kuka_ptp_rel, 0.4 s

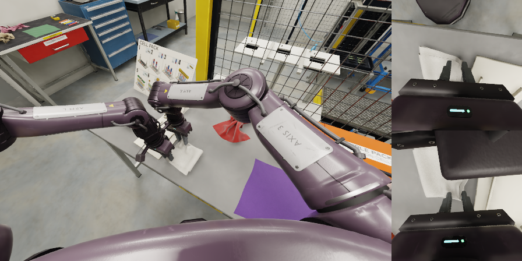R joints 92 -14 -127 48 -74 31 8, 515 17 36, -16 -14 -98, 56 80 -21, 24. L joints 91 35 -113 102 -58 5 121, 441 87 32, -6 -22 -97, 56 80 -22, 26. Torso joints 770. Base. Head -6 53. Camera 131 -6 623, 60 -6 -80, -10 -100 0

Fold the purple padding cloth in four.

R: PTP_REL {A1 0.41, A2 -2.10, A3 -0.86, A4 -3.21, A5 -0.80, A6 2.13, A7 -1.29}
L: PTP_REL {A1 2.59, A2 0.60, A3 -1.52, A4 0.31, A5 -0.02, A6 1.81, A7 -0.02}
L: GRIP(26.0)
SET_torso({t1 -2.1})
